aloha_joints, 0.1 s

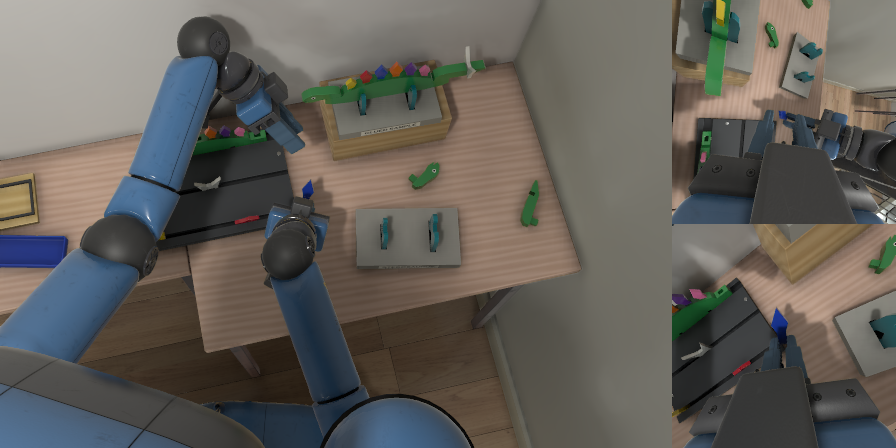R joints -23 -3 109 -17 -72 36, 520 -91 82, 60 -4 -80, -17 -98 -9, 10. L joints -16 46 56 39 -105 -48, 603 -73 201, -26 -56 -79, -90 -16 41, 30. Torso joints 711. Base. Camera 79 -159 1336, 32 1 -95, 5 -100 1
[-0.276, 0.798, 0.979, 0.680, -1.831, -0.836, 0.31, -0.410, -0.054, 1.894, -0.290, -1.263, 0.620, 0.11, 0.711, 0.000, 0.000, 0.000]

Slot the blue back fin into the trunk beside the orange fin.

[-0.276, 0.799, 0.978, 0.679, -1.831, -0.837, 0.31, -0.396, -0.094, 1.910, -0.308, -1.107, 0.528, 0.00, 0.711, 0.000, 0.000, 0.000]
